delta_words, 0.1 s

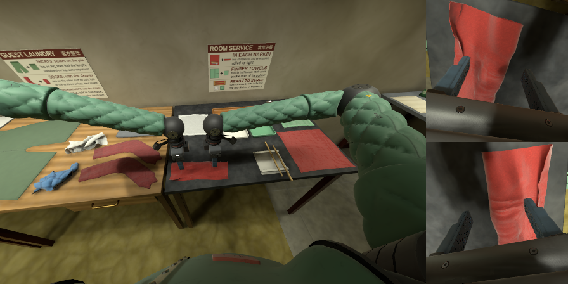R 5 568 434, 0 100 0, 11 0 -99, 75. L -152 567 417, 1 100 0, -11 0 99, 75. Base. Head -7 46. Camera 1431, 0 72 69, 100 0 0

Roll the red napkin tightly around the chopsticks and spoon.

R left 4 down 1 near 2 L left 1 down 3 near 1 B500500500 E500500
